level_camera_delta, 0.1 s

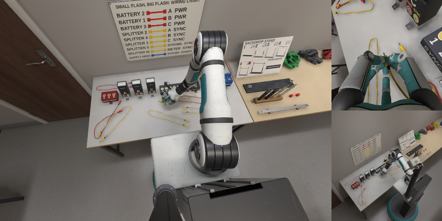R -9 907 528, -65 75 -10, 74 66 14, 8, tips 0 -10 141, 9 -3 141, 9 9 142, -9 9 142, -10 -3 141. Base. Camera 1741, 0 90 44, 100 0 0

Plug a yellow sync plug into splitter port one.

R520458504502505501507t500518486i473510475m477477473r522477474l527510475 B500500500
